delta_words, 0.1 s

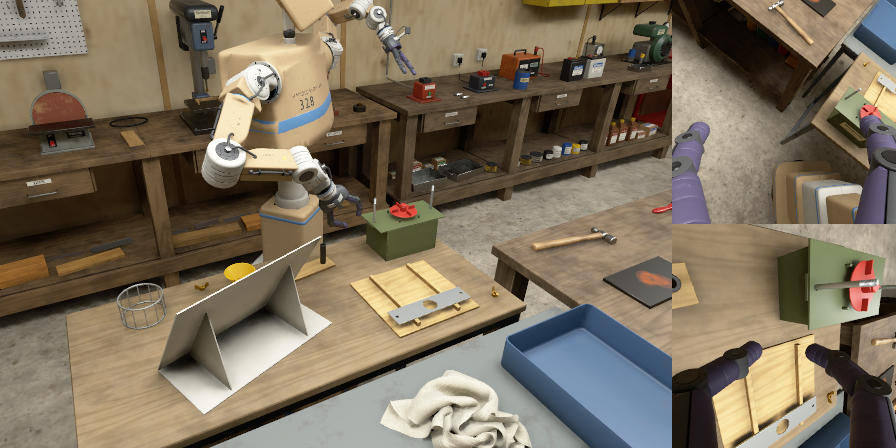R 54 733 1329, 48 78 40, 75 -60 29, 37, tips 0 -27 146, 0 27 147. L 280 427 1930, 54 73 -42, -38 -24 -89, 126, tips 0 75 146, 0 -74 147. Base. Camera 924, 1 49 87, 100 -1 0

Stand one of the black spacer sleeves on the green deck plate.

R left 44 down 27 away 5 tipaway 15 cw 17 tipleft 10 open 1t500499500i500500500 L tipaway 0 B500500500
